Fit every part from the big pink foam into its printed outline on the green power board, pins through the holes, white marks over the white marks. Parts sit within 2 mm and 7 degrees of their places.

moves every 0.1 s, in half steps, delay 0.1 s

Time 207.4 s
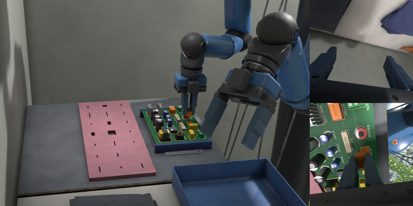C524 R535663587500600500598500521017e580613652 L536599431457573447560480423094e600608509

R506524500
R502512500
hold
hold
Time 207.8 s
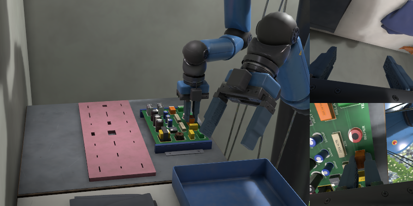C524 R536666586500600500598500521017e580613653 L536599431457573447560480423094e600608509

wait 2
R498502498
R498504498
R500506500
R500508500
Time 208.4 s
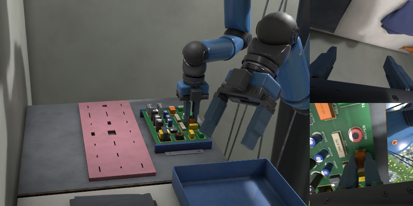C524 R536667586500600500598500521017e580613652 L536599431457573447560480423094e600608509

R500510500
R500500500
hold
hold
